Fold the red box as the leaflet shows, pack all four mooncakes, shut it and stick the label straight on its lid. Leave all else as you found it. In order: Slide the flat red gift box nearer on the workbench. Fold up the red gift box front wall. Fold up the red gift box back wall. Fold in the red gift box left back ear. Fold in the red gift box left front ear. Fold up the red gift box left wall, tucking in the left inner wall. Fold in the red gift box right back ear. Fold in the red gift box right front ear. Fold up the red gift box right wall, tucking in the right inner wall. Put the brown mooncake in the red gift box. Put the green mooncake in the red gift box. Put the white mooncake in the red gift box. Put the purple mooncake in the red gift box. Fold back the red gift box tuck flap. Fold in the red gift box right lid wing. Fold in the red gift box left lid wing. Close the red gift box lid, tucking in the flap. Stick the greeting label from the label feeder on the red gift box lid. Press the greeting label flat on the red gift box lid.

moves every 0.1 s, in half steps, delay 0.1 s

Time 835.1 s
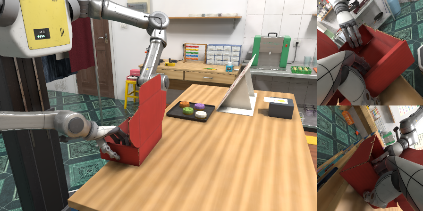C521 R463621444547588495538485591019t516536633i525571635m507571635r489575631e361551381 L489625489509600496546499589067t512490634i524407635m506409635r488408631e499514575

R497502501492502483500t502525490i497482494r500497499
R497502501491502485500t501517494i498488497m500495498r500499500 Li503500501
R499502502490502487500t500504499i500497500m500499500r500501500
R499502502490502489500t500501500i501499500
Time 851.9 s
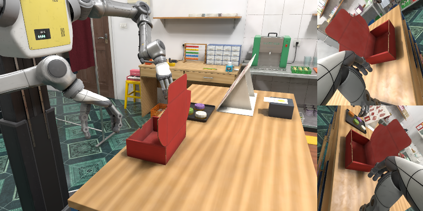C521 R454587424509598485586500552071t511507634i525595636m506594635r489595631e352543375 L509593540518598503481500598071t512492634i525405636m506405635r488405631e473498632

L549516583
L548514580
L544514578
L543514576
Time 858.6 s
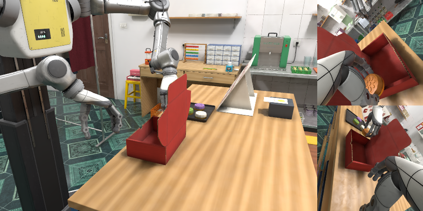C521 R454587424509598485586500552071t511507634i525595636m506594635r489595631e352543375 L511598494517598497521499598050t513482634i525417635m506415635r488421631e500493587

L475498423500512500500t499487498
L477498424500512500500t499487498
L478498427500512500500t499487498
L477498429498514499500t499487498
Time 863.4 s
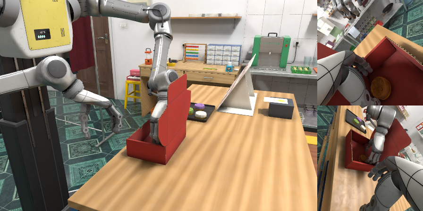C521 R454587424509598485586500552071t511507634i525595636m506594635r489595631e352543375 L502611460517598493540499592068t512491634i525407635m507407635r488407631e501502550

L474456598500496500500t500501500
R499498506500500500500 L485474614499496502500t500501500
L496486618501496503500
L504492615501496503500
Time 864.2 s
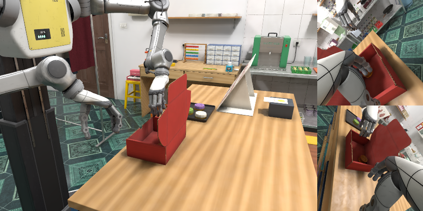C521 R454587424509598485586500552071t511507634i525595636m506594635r489595631e352543375 L501599501517598494535499594071t512493634i525405635m507405635r488405631e498492593

L529502598500496500500
L532502595502494501500
L535502590
L536502586502496501500
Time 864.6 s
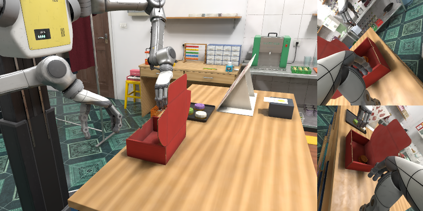C521 R454587424509598485586500552071t511507634i525595636m506594635r489595631e352543375 L507599522518598495532499595071t512493634i525405635m507405635r488405631e493486606

L541504581500496500500
L544504578500494500500
L546506575
L550506570502496501500
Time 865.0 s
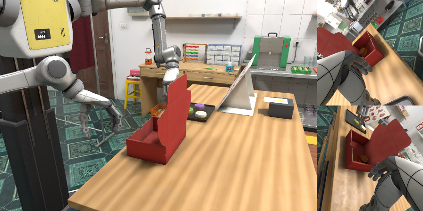C521 R454587424509598485586500552071t511507634i525595636m506594635r489595631e352543375 L516600539517598495529500596071t512493634i525405635m507405635r488405631e490481611

L553508563502496501500e498508504
L554512556501494498500e495524511
L558516547501494498500e501538503
L560518533500496500500e508542492
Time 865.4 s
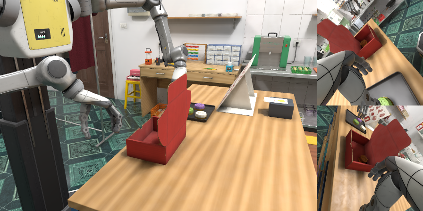C521 R454587424509598485586500552071t511507634i525595636m506594635r489595631e352543375 L528602553517598496526500597071t512493634i525405635m507405635r488405631e489482612

Re504498500 L548516519e507540488
L523508508501498498500
L502500501501498498500
L496496498
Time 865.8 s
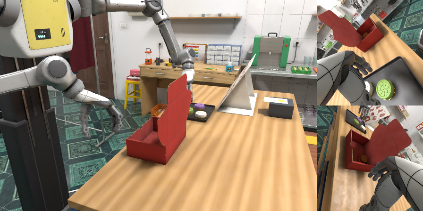C521 R454587424509598485586500552071t511507634i525595636m506594635r489595631e352543375 L538606558517598496524500597071t512493634i525405635m507405635r488405631e490489611

hold
L498514499
L499542497e503550493
L498560499
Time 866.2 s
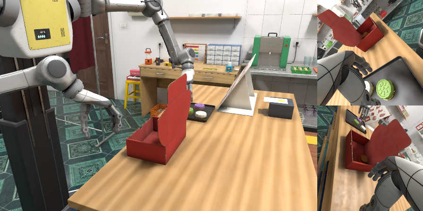C521 R454587424509598485586500552071t511507634i525595636m506594635r489595631e352543375 L537607558518598496523499597071t512493634i525405635m507405635r488405631e490490611

L497560501
L497548501
L496536498
L496522498
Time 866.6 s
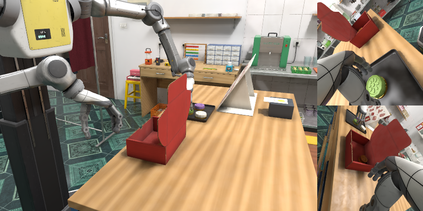C521 R454587424509598485586500552071t511507634i525595636m506594635r489595631e352543375 L538619558517598496523500597071t512493634i525405635m507405635r488405631e490502609

hold
hold
L497498501
Lt501496500i500504500m500504500r500504500
Lt501492500i500507500m500507500r500507500
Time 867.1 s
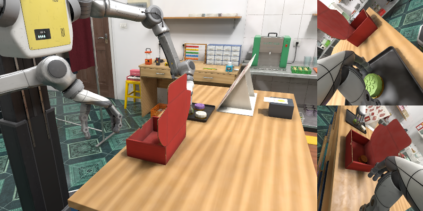C521 R454587424509598485586500552071t511507634i525595636m506594635r489595631e352543375 L538622558518598496523499597071t512493634i525405635m507405635r488405631e490504609

Lt502490500i500510500m500510500r500510500
Lt500499500i500501500m500502500r500505500
Lt500495500i500503500m500501500r500505500
Lt500490499i500504499m500502499
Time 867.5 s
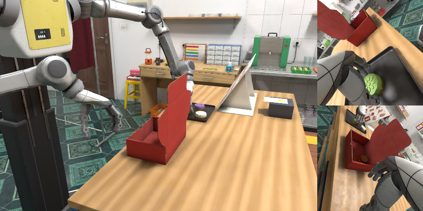C521 R454587424509598485586500552071t511507634i525595636m506594635r489595631e352543375 L537622558518598496523499597056t513485634i525414635m507413635r488414631e490505609

Lt501485498i500508499m500504499
Lt500487498m500505499
Lt500487498i499509499m500507499r500503500
Lt500488498
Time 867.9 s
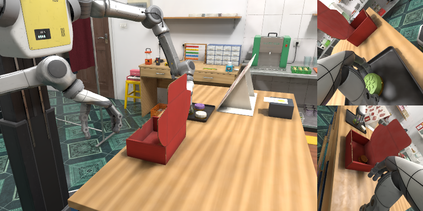C521 R454587424509598485586500552071t511507634i525595636m506594635r489595631e352543375 L538622558518598496523499597052t513482633i525415635m507412635r488417631e490505609

Lt500487498
Lt500487498
L498490499t500487498
L498478499t500487498
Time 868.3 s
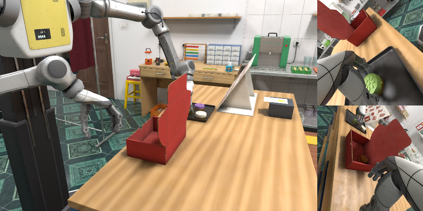C521 R454587424509598485586500552071t511507634i525595636m506594635r489595631e352543375 L537622558518598496523499597050t513481633i525416635m507414635r488420631e490505609

L498460499t500487498
L496442500t500487498
L491428485500502500500t500487498
L483424460500504500500t500487498
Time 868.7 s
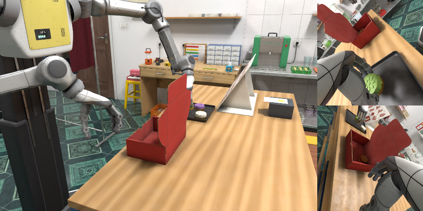C521 R454587424509598485586500552071t511507634i525595636m506594635r489595631e352543375 L537613558518598497523499597050t513481633i525416635m507414635r488420631e489498611

L475434432500504500500t500487498
L468452414501504503500t500487498
L465470406499506502500t500487498
L466480404500506500500t500487498
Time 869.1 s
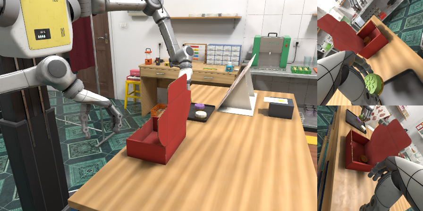C521 R454587424509598485586500552071t511507634i525595636m506594635r489595631e352543375 L532601543518598496526499597050t513481633i525416635m507414635r488420631e491487610

L464486408500506500500t500487498
L465488410499506502500t499487498
L466492413497506501500t499487498
L468494414498506499500t499487498
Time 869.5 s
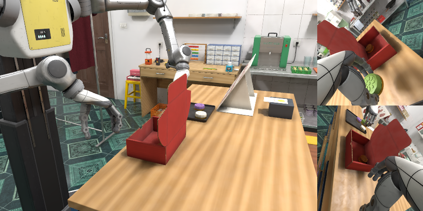C521 R454587424509598485586500552071t511507634i525595636m506594635r489595631e352543375 L525599523517598496530499595050t513481633i525416635m507414635r488420631e495486601

L467494416500504500500t499487498
L469494416500506500500t499487498
L469496421t499487498
L472498424498506499500t499487498
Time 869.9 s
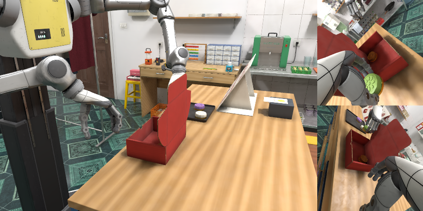C521 R454587424509598485586500552071t511507634i525595636m506594635r489595631e352543375 L519598505517598495534499594050t513481633i525416635m507414635r488420631e499486589

L471498426498506499500t499487498
L473498427500506500500t499487498
L473500431500506500500t499487498
L474500434t499487498
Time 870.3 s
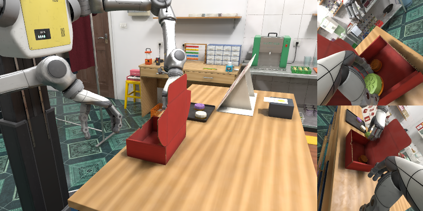C521 R454587424509598485586500552071t511507634i525595636m506594635r489595631e352543375 L514599489516598495538499593050t513481633i525416635m507414635r488420631e502488577

L479498449498504499500t499487498
L489498475t499487498
Lt499487498
Lt499487498
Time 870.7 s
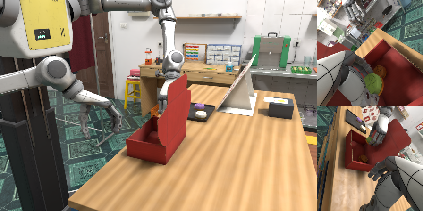C521 R454587424509598485586500552071t511507634i525595636m506594635r489595631e352543375 L511599480517598494540499592050t513481633i525416635m507414635r488420631e503489568

Lt499487498
Lt498487498
L499504502t498487498
L502532501t498487498
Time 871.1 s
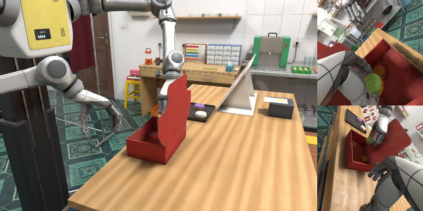C521 R454587424509598485586500552071t511507634i525595636m506594635r489595631e352543375 L511599480517598493540499592050t513481634i525416635m507414635r488420631e503489568

L504562500t498487498
L502576501t498487498
L499574502t498487498
L499564502t498487498
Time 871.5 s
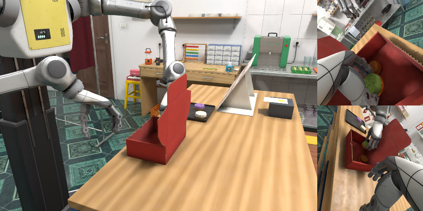C521 R454587424509598485586500552071t511507634i525595636m506594635r489595631e352543375 L512612480516598494540499592050t513481634i525416635m507414635r488420631e502499566

L499548502t498487498
L497532503t498487498
L497522503t498490499i500506500m500504500
L499510502t499497500i500502500m500501500
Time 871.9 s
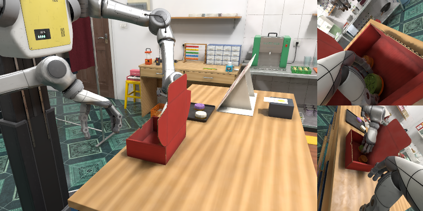C521 R454587424509598485586500552071t511507634i525595636m506594635r489595631e352543375 L512622480516598494540499592050t513481634i525416635m507414635r488420631e500510565

Lt500501500i500499500m500499500
Lr500499500
Li500499500m500499500r500498500
Lt500501500i500499500m500499500
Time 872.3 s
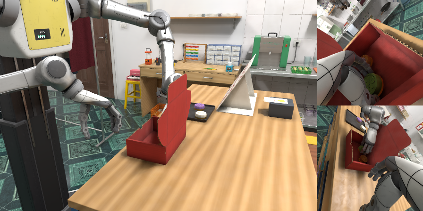C521 R454587424509598485586500552071t511507634i525595636m506594635r489595631e352543375 L512623480517598493540499592054t513483634i525414635m507413635r488419631e500511565

Lt500502500i500497500m500497500r500496500
Lt499508500i500493500m500493500r500491500
Lm500494500r500490500
Lt499505500m500497500
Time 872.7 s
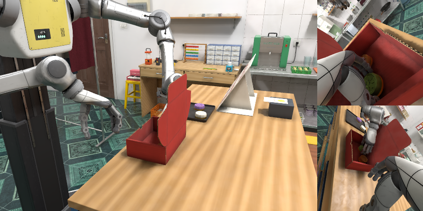C521 R454587424509598485586500552071t511507634i525595636m506594635r489595631e352543375 L512623480517598493540499592064t512488634i525409635m507408635r488412631e500512565

Li500499500
hold
Lr500499500
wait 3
L497494501
L497476501
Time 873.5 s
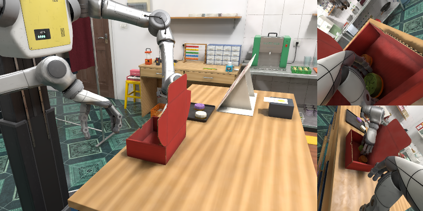C521 R454587424509598485586500552071t511507634i525595636m506594635r489595631e352543375 L512623480517598493540499592069t512491634i525407635m507406635r488407631e500512565

L497452501
L497424503m500501500
L491410511500498500500t500501500i500499500m500499500r500498500
L481420542502492501500i500498500
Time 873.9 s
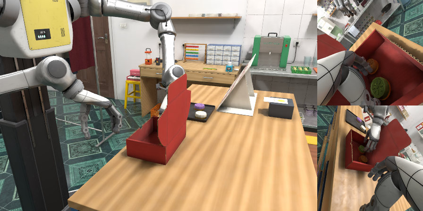C521 R454587424509598485586500552071t511507634i525595636m506594635r489595631e352543375 L511611480517598493540499592069t512491634i525407635m507407635r488407631e502503567

L478442575502486501500t500501500
L488464597500482500500t500501500
L503478606499482502500
L519490605499482502500
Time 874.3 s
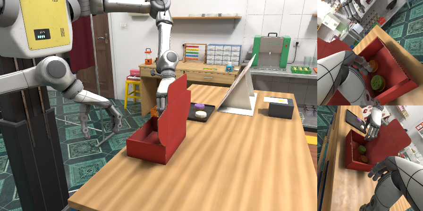C521 R454587424509599485586500552071t511507634i525595636m506594635r489595631e352543375 L508600496518598495530499595071t512492634i525405635m507406635r488405631e501492583

L531496599500482500500
L539498591500482500500
L545498587500482500500
L550502581502482501500
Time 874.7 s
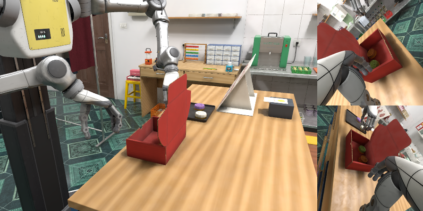C521 R454587424509598485586500552071t511507634i525595636m506594635r489595631e352543375 L515599517518598497517500599071t512493634i525405635m507406635r488405631e495490602

L553502574500482500500
L558504567500482500500
L560506563500482500500
L561506555501480498500
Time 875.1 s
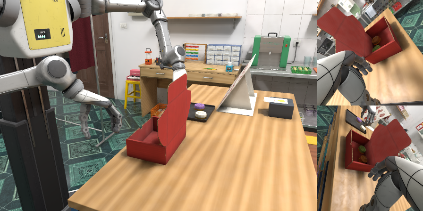C521 R454587424509598485586500552071t511507634i525595636m506594635r489595631e352543375 L528600532518598500504500600071t512493634i525405635m507406635r488405631e490490611

L564508548501480498500
L566510540501482498500
L567512532501482498500
L565516520501482498500
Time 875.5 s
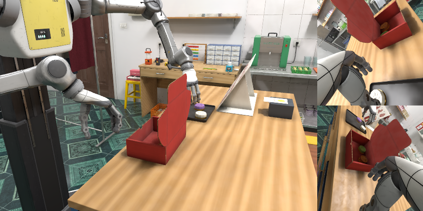C521 R454587424509598485586500552071t511507634i525595636m506594635r489595631e352543375 L542602542518598502490500600071t512493634i525405635m507406635r488405631e489492612

L561518510500482500500
L536512503
L511502500501496498500
hold
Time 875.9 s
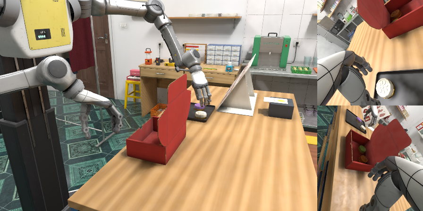C521 R454587424509598485586500552071t511507634i525595636m506594635r489595631e352543375 L553606544517599504480500598071t512493634i525405635m507406635r488405631e492496607

hold
hold
hold
L499500497
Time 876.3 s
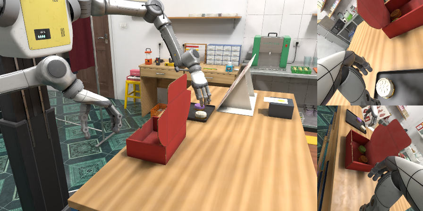C521 R454587424509598485586500552071t511507634i525595636m506594635r489595631e352543375 L552606544518598504480499598071t512493634i525405635m507406635r488405631e491496608

L497498497
hold
hold
hold
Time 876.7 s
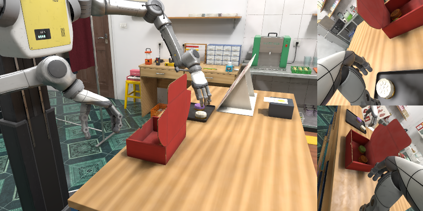C521 R454587424509598485586500552071t511507634i525595636m506594635r489595631e352543375 L552606544518598504480499598071t512493634i525405635m507406635r488405631e491496608

hold
L500528496
L501556494
L500566496
L500556500
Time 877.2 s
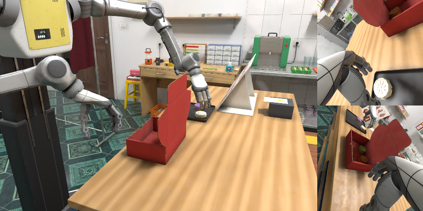C521 R454587424509598485586500552071t511507634i525595636m506594635r489595631e352543375 L553611543517598504480499598071t512493634i525405635m507406635r488405631e492502606

L497542501
L496528500
L496514500
hold
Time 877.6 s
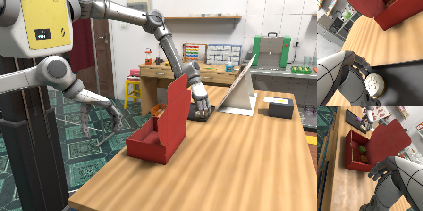C521 R454587424509598485586500552071t511507634i525595636m506594635r489595631e352543375 L553621543517598504480499598071t512493634i525405635m507406635r488405631e491511603

hold
Lt500498500i500503500m500502500r500502500
Lt501494500i500506500m500505500r500505500
Lt501491500i500509500m500508500r500509500
Lt502490500i500506500m500510500r500510500
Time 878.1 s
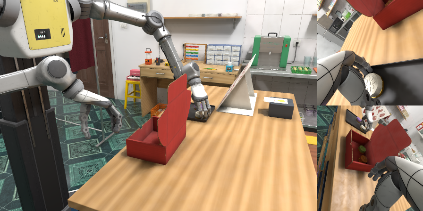C521 R454587424509598485586500552071t511507634i525595636m506594635r489595631e352543375 L553622543518598504480499598067t512491634i525408635m507408635r488407631e491512603

Lt501496500i500505500m500505500r500505500
Lt500501500i500501500m499500500r500505500
Lt500496500i500503500m500501500
Lt501489499i499505500m500503499
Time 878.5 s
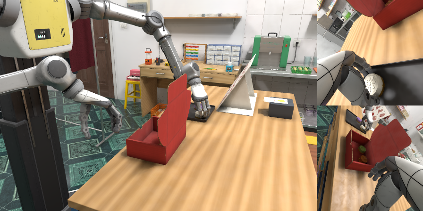C521 R454587424509598485586500552071t511507634i525595636m506594635r489595631e352543375 L553622543518598504480499598056t513486634i525414635m506413635r488417631e491512603

Lt501485498i499507499m500504499
Lt501487498m500504499
L498498499t501486498i499509499m500507499r500503500
Lt500487498
L498496499t500487498
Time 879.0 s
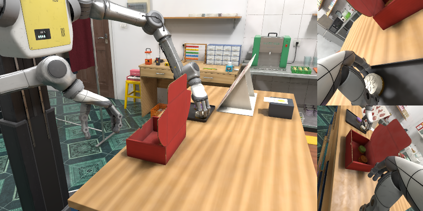C521 R454587424509598485586500552071t511507634i525595636m506594635r489595631e352543375 L553622543518598504480500598051t513482634i525416635m507414635r488420631e491512603

L497484501t500487498
L497470501t500487498i500508499
L497450501t500487498
L493434497t500487498
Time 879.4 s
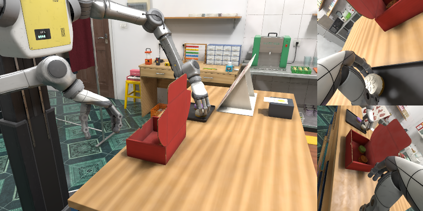C521 R454587424509598485586500552071t511507634i525595636m506594635r489595631e352543375 L553618543518598504480500598050t513482634i525416635m507415635r488421631e491509604

L472418490500506500500t500487498
L449412477500512500500t500487498
L427426461500514500500t500487498
L416446448501516503500t500487498
